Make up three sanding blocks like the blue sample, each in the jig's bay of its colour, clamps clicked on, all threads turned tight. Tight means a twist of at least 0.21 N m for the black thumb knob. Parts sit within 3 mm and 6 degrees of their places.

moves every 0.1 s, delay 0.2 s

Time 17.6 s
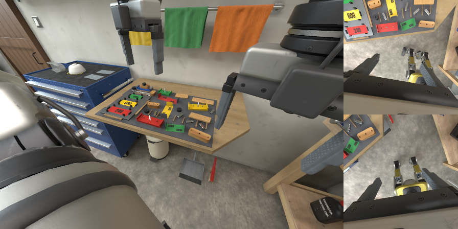C540 R537539277500600500576500435110e595496236 L485526330500600500576500435110e420485302 E541539

hold
B501500495
B505500482
B511500465
B515499450
L503501501 B518499440
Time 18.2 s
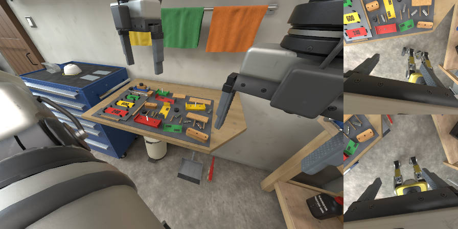C539 R537539277500600500576500434110e595496237 L485526330500600500576500435110e419485300 E541539

R501500499 B519499435
B519499435
B518499440
B515499450
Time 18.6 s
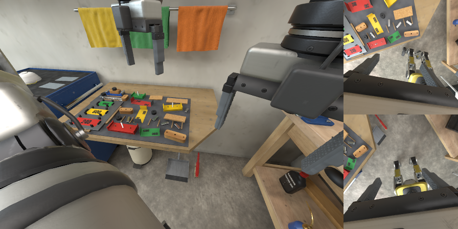C540 R537539277500600500576500434110e594496237 L485526330500600500576500435110e417485299 E541539

B510499464
L498499499 B505500482
hold
hold
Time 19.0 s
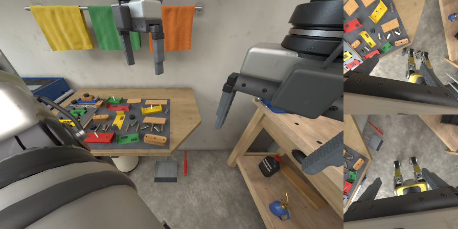C540 R537539277500600500576500435110e595496236 L485526330500600500576500435110e419485301 E541539

R499500501
L500500500
hold
hold
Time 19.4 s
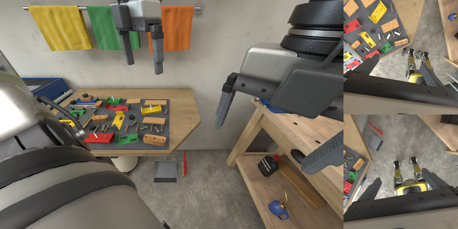C539 R537539277500600500576500435110e595496236 L485526330500600500576500435110e420485302 E541539

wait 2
E509496
E531486
E553477
E561473
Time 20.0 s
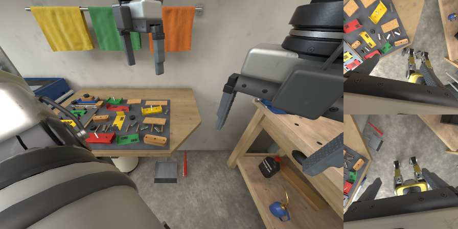C539 R538539276500600500574500433110e595496234 L486526330500600500574500433110e421485303 E542539

E547479
hold
hold
hold
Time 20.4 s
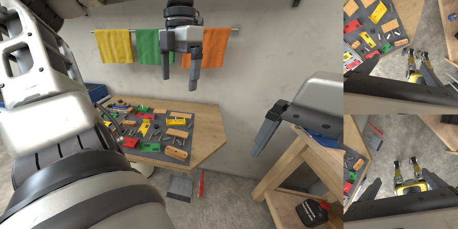C533 R548541266500600500557500418110e594499212 L511529331500600500557500418110e441488319 E555533

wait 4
L500500501
L498499503500499499500
L496499507500497498500
L494498512500496497500e492505499
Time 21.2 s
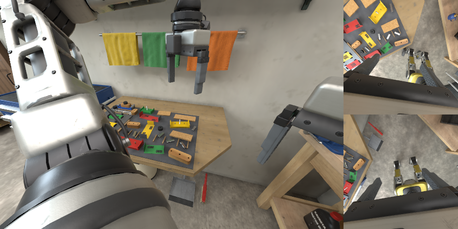C533 R549542265500600500556500417110e594499211 L512529331500600500556500417110e441488320 E556532

L491498516500494496500e490506498
L489498519500493496500e487508498
L486499523500492495500e486511499
L483500526500491494500e484514500
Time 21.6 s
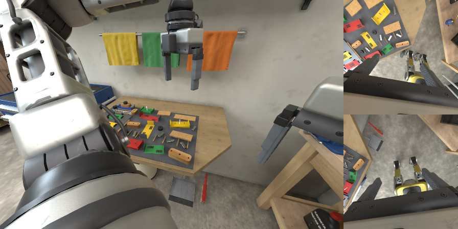C533 R549542265500600500556500417110e594499211 L509528336506600500562497422110e437491320 E556532

L480502528500490494500e483517500
L478505530499489494500e483520501
L477509531498488494500e484522501
L476512532498489494500
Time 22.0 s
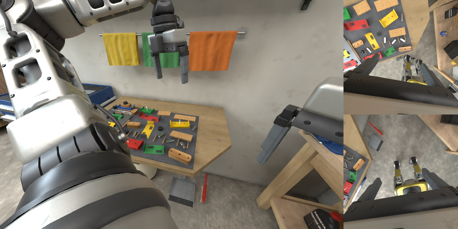C533 R549542266500600500556500417110e594499211 L501528348514599501572490431110e430499320 E556532

L475516532498489494500
L476521531497489495500e488528505
L479525529496490496500e491530507
L482529528496492496500e495529508
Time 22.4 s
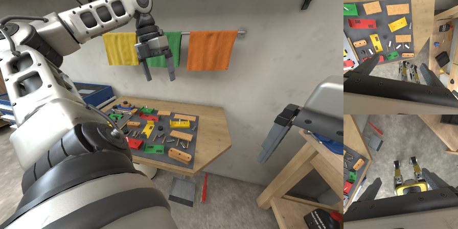C533 R549541265500600500556500417110e594499211 L492533360523597500580481443110e425507321 E556532

L485532526496493497500e498528509
L489534524495494499500e502528511
L493535522495495501500e506525512
L497534520496496502500e509523513
